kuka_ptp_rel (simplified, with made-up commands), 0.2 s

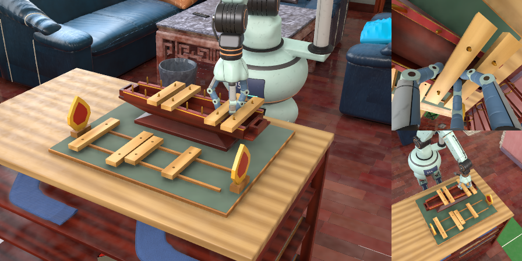R joints -16 28 99 1 45 -77, 480 150 118, 0 4 -100, -5 100 4, 28, tips 0 -37 147, 9 10 145, -12 9 144. Torso joints 289. Base. Camera 1544 682 711, -75 -45 -49, -52 85 1

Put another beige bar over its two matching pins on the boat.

GRIP(35.5)
SET_thumb({thumb_x 0.0, thumb_y -4.8, thumb_z 0.1})
SET_index({index_x 4.1, index_y 2.0, index_z 0.0})
SET_middle({middle_x -3.9, middle_y 1.9, middle_z 0.2})
